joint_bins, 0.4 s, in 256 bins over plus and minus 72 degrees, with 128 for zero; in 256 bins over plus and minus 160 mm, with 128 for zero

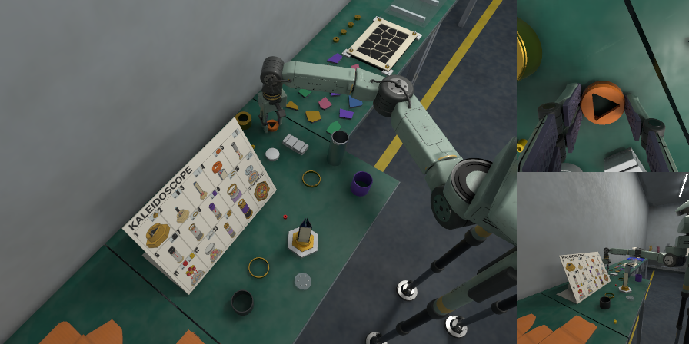R joints 40 92 -88 68 -88 92 -122, 858 -65 22, 0 0 -100, -50 -87 0, 46. Torso joints 618. Base. Camera 346 628 1088, 34 -40 -85, -79 -61 -3

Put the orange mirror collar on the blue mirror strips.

129 130 129 131 129 130 130 87 128 128 128 128
